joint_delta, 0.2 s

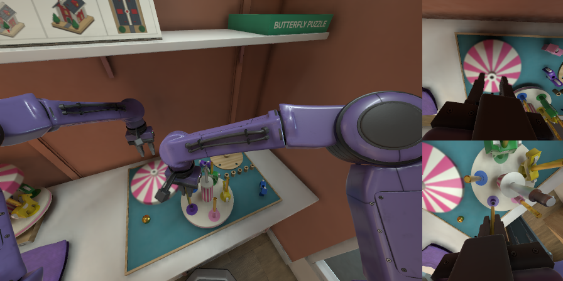R joints 131 0 66 99 -27 -78 115, 371 87 977, 0 0 -100, -21 -98 0, 11. L joints 139 27 19 86 -17 -75 53, 561 296 963, -1 1 -100, 26 -97 -1, 35. Torso joints 704. Base. Camera 133 2 1427, 74 2 -67, 2 -100 0

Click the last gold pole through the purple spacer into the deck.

R487492488509475527504495 L501500500501499501500500 B500500500
